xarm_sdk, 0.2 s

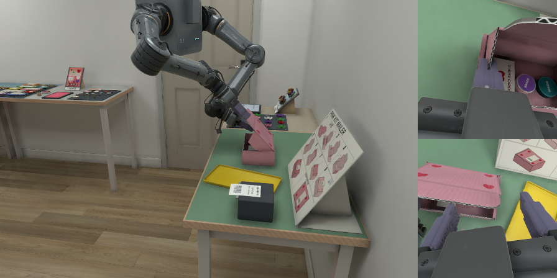R 408 -117 216, 66 23 -72, 54 -81 23, 94. L 388 49 98, 85 28 -45, 32 -95 2, 2. Base. Camera 846 -1294 605, -42 83 -37, 89 45 -1
right.set_servo_cartesian([408.3, -117.4, 215.9, 162.0, -41.1, 45.7])
right.set_gripper_position(849)
left.set_servo_cartesian([387.6, 49.2, 98.4, 177.0, -63.5, 21.5])
left.set_gripper_position(17)
base.move(0.0, 0.0, 0.0)

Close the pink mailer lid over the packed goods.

right.set_servo_cartesian([407.5, -112.5, 234.4, 158.7, -37.1, 52.3])
right.set_gripper_position(850)
left.set_servo_cartesian([387.6, 49.2, 98.3, 176.7, -63.6, 21.8])
left.set_gripper_position(0)
